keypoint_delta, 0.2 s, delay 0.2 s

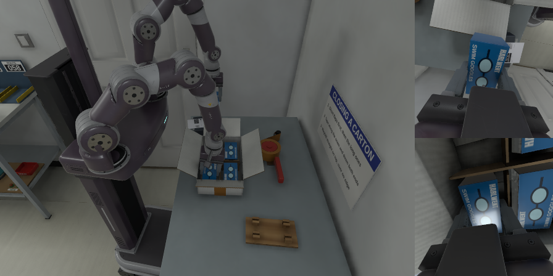R -18 791 689, -12 99 0, 99 12 -7, 57. L 4 633 1007, 1 100 0, -100 1 7, 57. Base. Camera 868, -2 66 75, 100 4 0

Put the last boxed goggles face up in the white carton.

R487508501530509499522493500 L499500500506499500497499500 B500500500
